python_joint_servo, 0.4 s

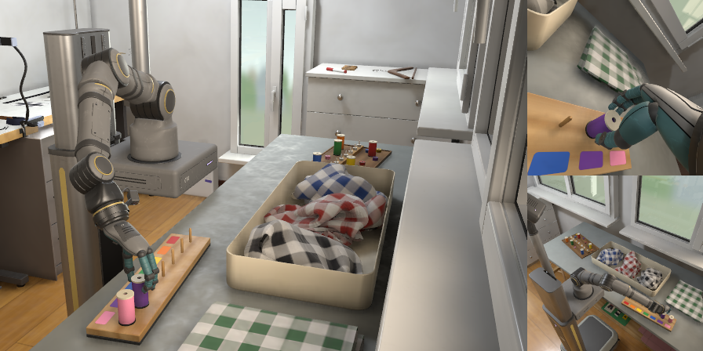R joints 89 59 24 70 22 30 -72, 307 -526 72, 5 -2 -100, 90 -43 5, 40, tips 13 12 105, 21 65 106, 5 65 106. Torso joints 553. Base. Camera 778 -1299 580, -28 90 -32, 95 30 2
arm.servo_j([1.551, 1.031, 0.421, 1.222, 0.392, 0.532, -1.253])
arm.gripper.move(0.040)
arm.move_thumb(0.013, 0.012, 0.105)
arm.move_index(0.021, 0.065, 0.106)
arm.move_middle(0.005, 0.065, 0.106)
torso.move(0.553)
base.move(0.000, 0.000, 0.000)

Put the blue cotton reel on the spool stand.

arm.servo_j([1.559, 0.850, 0.452, 1.302, 0.381, 0.663, -1.237])
arm.gripper.move(0.047)
arm.move_thumb(0.013, 0.008, 0.105)
arm.move_index(0.021, 0.069, 0.105)
arm.move_middle(0.005, 0.069, 0.105)
